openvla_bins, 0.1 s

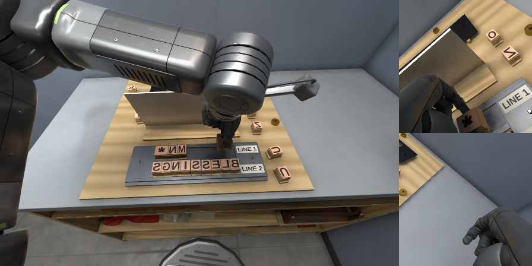R 439 -48 241, 2 63 78, -5 -78 63, 25, tips 15 19 124, 15 75 125, 7 43 74, -10 40 66, -22 39 59. L 61 11 397, 2 75 66, 3 66 -75, 14, tips 15 -27 124, 16 -67 125, 7 -45 63, -10 -43 56, -22 -41 51. Base. Head 7 42. Camera 1271, -2 -63 -77

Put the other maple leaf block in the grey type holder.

128 128 128 128 128 128 67 128 128 128 128 128 128 128 128 128 128 128 128 128 128 128 131 129 132 127 127 129 0 128 128 128 128 128 128 128 128 128 128 128 128 128 128 128 128 128 128 128 128
